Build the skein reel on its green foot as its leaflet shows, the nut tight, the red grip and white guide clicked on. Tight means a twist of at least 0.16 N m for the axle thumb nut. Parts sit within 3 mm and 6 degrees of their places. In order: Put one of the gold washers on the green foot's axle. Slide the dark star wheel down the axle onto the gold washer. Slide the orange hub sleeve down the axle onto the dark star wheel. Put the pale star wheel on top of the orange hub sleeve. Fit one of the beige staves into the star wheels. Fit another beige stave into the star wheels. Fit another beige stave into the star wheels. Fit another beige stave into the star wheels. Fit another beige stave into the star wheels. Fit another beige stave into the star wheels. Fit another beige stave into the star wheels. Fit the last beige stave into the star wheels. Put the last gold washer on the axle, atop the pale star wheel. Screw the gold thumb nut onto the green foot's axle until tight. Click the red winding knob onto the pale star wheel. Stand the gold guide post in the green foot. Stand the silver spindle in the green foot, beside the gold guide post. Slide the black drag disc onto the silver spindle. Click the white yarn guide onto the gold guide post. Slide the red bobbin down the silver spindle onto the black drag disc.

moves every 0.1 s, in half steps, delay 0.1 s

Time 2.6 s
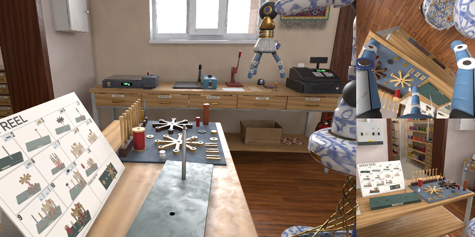C516 R594529517501600500510500401142t500418647i571541647m429541647e667458484

hold
R500494500
R500482500e500482500
R500468500e500464500
R500454500e500456500
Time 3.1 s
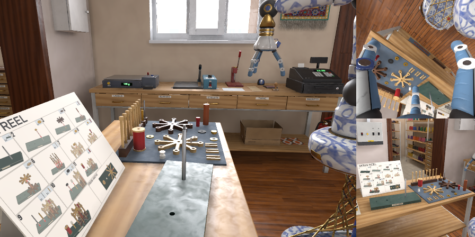C516 R594527517501600500510500401142t500418647i571541647m429541647e667457484

R500446500e502458501
R500452500e500458500
R500458500e500458500
R500460500e500458500
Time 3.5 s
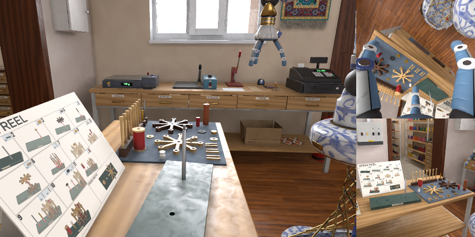C516 R594516517501600500510500401142t500418647i571541647m429541647e667447484

R500456500e500458500
R500462500e500460500
R500476500e498462499
hold
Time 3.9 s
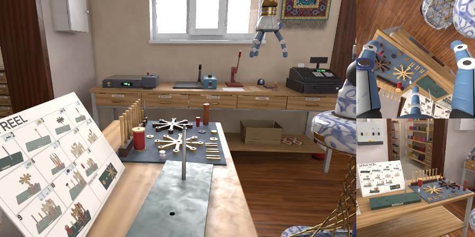C516 R594507517501600500510500401142t500418647i571541647m429541647e667438484

hold
hold
hold
R500498500
hold
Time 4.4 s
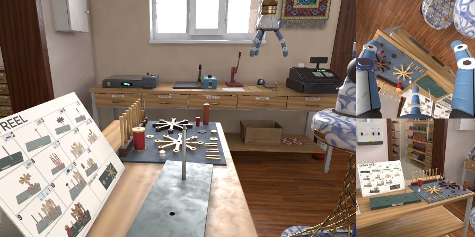C516 R594507517501600500510500401142t500418647i571541647m429541647e667436484

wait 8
B501500500
B505501498
B511503495
B518504493
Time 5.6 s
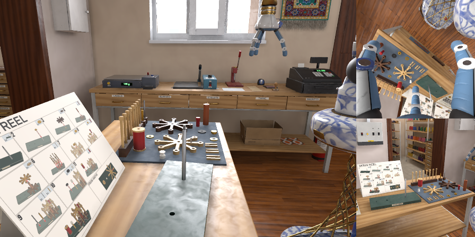C516 R593506517500600500510500400142t500418647i571541647m429541647e666436484

B524506491
B530507488
B535508486
B539509485
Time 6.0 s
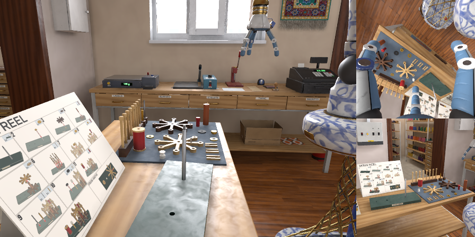C516 R583506516500600500507500400142t500418647i571541647m429541647e656436481

B542510483
B545510482
B546510482
B547510482
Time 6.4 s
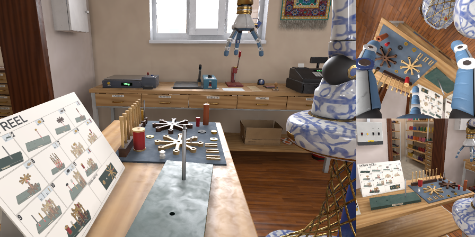C516 R566506516501600500501500400142t500418647i571541647m429541647e639436477

B546510482
B545510483
B542510484
B538509485
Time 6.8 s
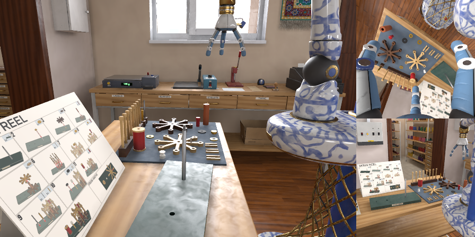C516 R549506516501600500496500400142t500418647i571541647m429541647e619436474

B533508487
B528506489
B523505491
B516504494
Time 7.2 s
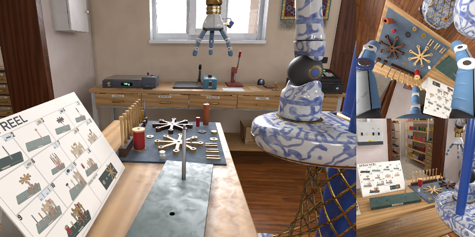C516 R537506517501600500492500400142t500418647i571541647m429541647e605436472

B509502496
hold
hold
hold
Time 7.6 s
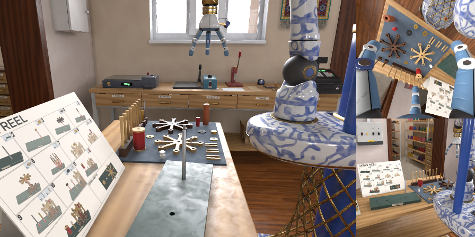C516 R534506518501600499491500400142t500418647i571541647m429541647e600436471

hold
hold
hold
R503510495t500504500i496498500m504498500
R505526489t500510500i492495500m508495500
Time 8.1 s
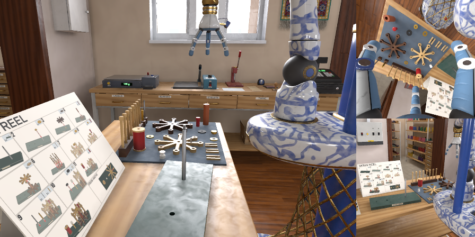C516 R534506517501600499491500400142t500418647i571541647m429541647e600436471

R507556485t500512500i490494500m510494500
R508584484500502500500t500510500i491495500m509495500
R508596484t500507500i491495500m509495500
R508598484t500505500i491495500m509495500
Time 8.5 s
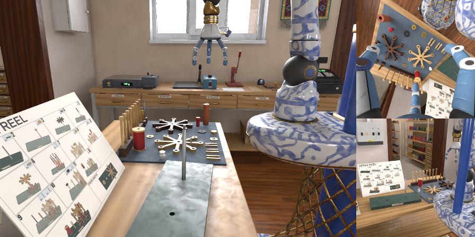C516 R536518514501600499491499400122t500431647i560534647m440534647e601436471

R511598483502502501500t500505500i491495500m509495500
R511600483t500506500i491495500m509495500
R509598482t500507500i491495500m509495500
R508600484t500508500i490494500m510494500
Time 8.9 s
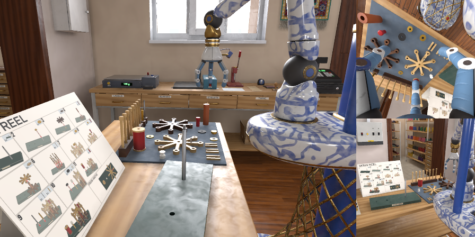C516 R538540511501600500490500401101t500438647i549528647m451528647e595436470

R508600484501502503500t500508500i490494500m510494500
R511600483t500508500i490494500m510494500
R511600483t500508500i490494500m510494500
R508598484t500508500i490494500m510494500e420534507
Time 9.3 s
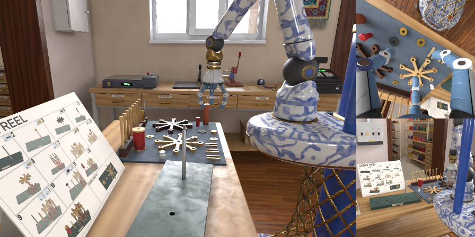C516 R539559507500600500489500401079t500447647i539522647m461522647e581440470

R508598484500502500500t500512499i495497499m505497499
R510594485t500512499i496498499m504498499
R506574490t500509500i499499500m501499500
R504552493t500505499i489494497m511494497
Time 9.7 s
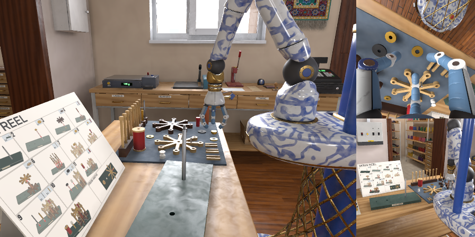C516 R542584503501600500488500401054t500461646i529517646m471517646e563448474

R500526496t500501500i499500500m501499500
Rt500503499i498499499m502499499
Rt500511497i490494496m510494496
Rt500501501i503501501m497502501
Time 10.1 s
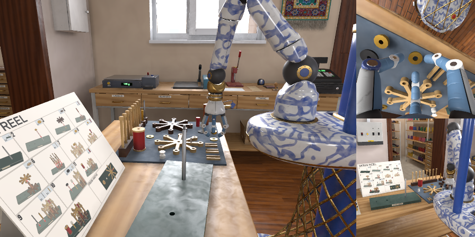C516 R542591502501600500488500401044t500466646i525514646m475514646e559452479

R500500500t500499502i505503502m495503502
Rt500496502
R500502500
R500506500
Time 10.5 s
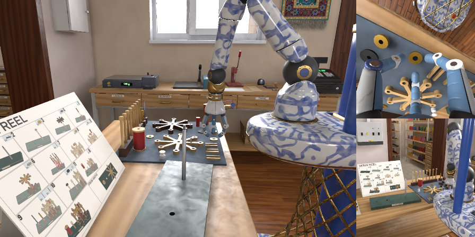C516 R542591502500600500488500401045t500469647i526515646m474515646e559452479

R500510500
R500510500
R500510500
R500510500
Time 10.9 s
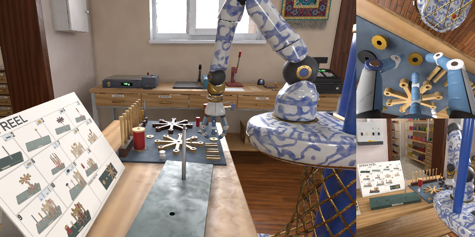C516 R542592502501600500488500401046t500468647i527516647m473515647e558453481

R500510500
R500510500
R500510500
R502510501
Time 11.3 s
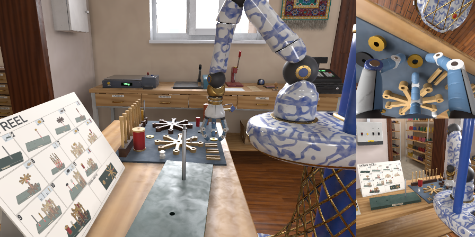C516 R542595502501600500488500401047t500468647i527516647m473515647e557455483

R500500500
hold
hold
hold
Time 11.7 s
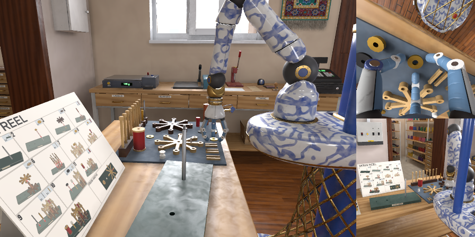C516 R542595502500600500488500401047t500469647i527516646m473516647e557455483

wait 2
Rt500501500i500499500m501500500
Rt500505500i496498500m504498500
hold
Rt500505500i496498500m504498500
Rt500505500i496498500m504498500
Rt500505500i496497500m504498500
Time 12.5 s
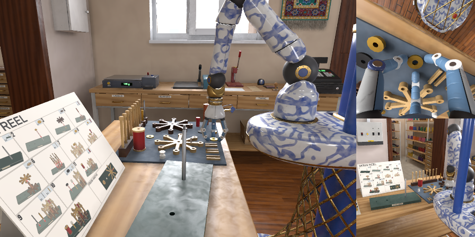C516 R542595502500600500488500401038t500474647i524514646m476514647e557455483

Rt500505500i496497500m504497500
Rt500505500i496497500m504497500
Rt500505500i496498500m504497500
Rt500500499i501500500m504498500
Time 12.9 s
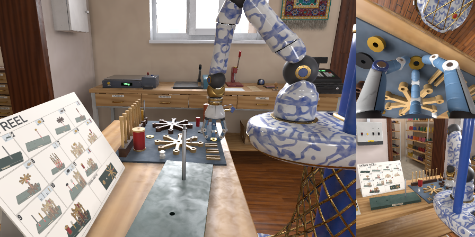C516 R542595502500600500488500401028t500479647i520511647m480511647e557455483

Rt500505497i494496497m506497497
Rt500506497i492496496m507496496
hold
Ri494497498
Rt500503499i494497498m505497498
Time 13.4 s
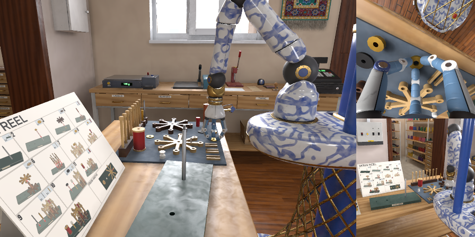C516 R542595502500600500488500401019t500485645i517509645m484509645e557455483

Ri493496497m506497497
Rt500504499i492496497m507496497
Rt500505498i491495496m508495496
Rt500506497i490494495m510495495
Rt500507497i489494495m511494495
Rt500508497i488493494m512494494
Rt500509496i486493493m513493493
hold
Rt500510495i484491492m515492492
Rt500511495i483491491m516491491
Rt500512494i482490490m517491490
Ri481490489m518490489
R498488496
R494468487
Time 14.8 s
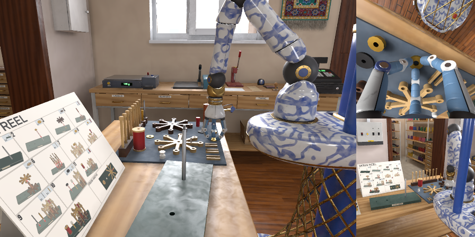C516 R542595502501600500488500401018t500485645i517509645m484509645e557455483

R487444468t500510495i485492492m515492492
R478428451m514492492
R473422441t500511494i483491491m516491491
R472422435500500500500t500513493i481490489m518490489
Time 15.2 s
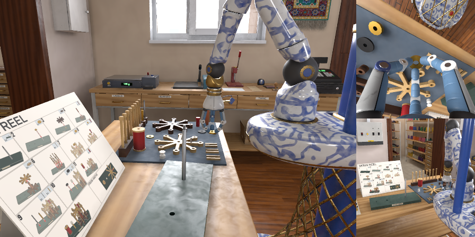C516 R539582495500600500488500401018t500485645i517509645m484508645e564448471

R471424433
R471424433500502500500
R470424432
R470424432
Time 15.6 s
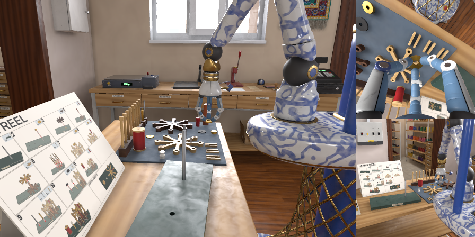C516 R532565480500600501487500401018t500485645i516509645m484508645e579441460

R471428430
R469430429
R468436423
R465444420
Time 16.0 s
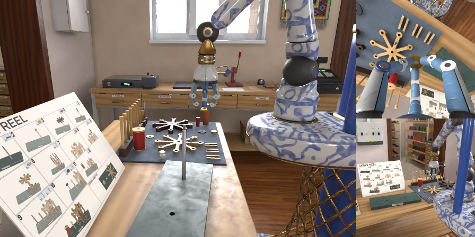C516 R527552467500600501487501401018t500485645i516509645m484508645e589438460

R461462412
R458484405e473512453
R458498401e467518444
R458502401e467520444
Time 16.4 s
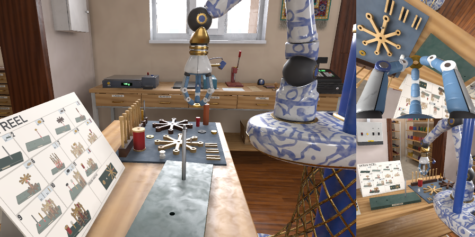C516 R517544446500600501487501401018t500485645i516509645m484508645e587439454

R459502404
R459500404
R460502405
R461504407
